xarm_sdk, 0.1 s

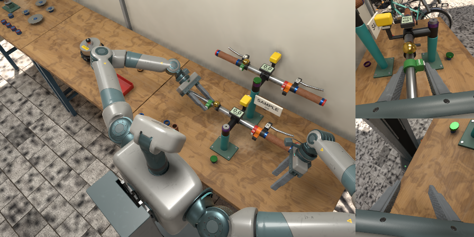R 412 -252 171, -47 19 -86, 83 43 -36, 71. L 512 216 163, 10 -84 -53, -99 -12 1, 50. Base. Camera -108 -372 1279, 34 47 -82, 73 -68 -9
right.set_servo_cartesian([412.2, -252.3, 170.6, -157.5, -21.0, 109.3])
right.set_gripper_position(473)
left.set_servo_cartesian([511.7, 216.0, 163.3, 179.2, -58.0, -82.6])
left.set_gripper_position(334)
base.move(0.0, 0.0, 0.0)

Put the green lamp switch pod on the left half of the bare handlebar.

right.set_servo_cartesian([412.2, -252.4, 170.6, -157.5, -21.1, 109.3])
left.set_servo_cartesian([514.0, 187.8, 163.7, 179.2, -58.2, -82.5])
left.set_gripper_position(268)
